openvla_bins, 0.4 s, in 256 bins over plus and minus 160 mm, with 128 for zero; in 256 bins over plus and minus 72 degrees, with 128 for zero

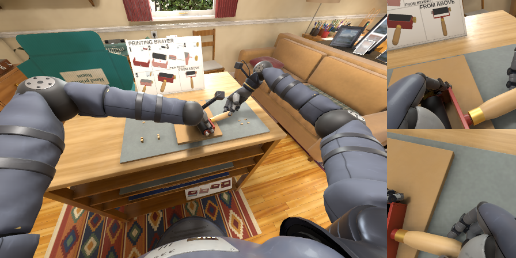R 164 -74 616, -39 92 -4, -30 -9 95, 13, tips 16 28 124, 16 68 126, 6 44 66, -10 41 58, -22 40 53. L 52 -39 588, 44 45 78, 37 70 -61, 96, tips 17 23 118, 23 -105 124, 6 -99 127, -11 -109 120, -27 -102 103. Head -8 49. Camera 465, 0 -67 -75

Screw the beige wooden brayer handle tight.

128 128 126 201 101 148 45 128 126 128 128 130 128 128 128 128 128 128 128 128 128 128 128 128 128 128 128 128 253 128 128 128 128 128 128 128 128 128 128 128 128 128 128 128 128 128
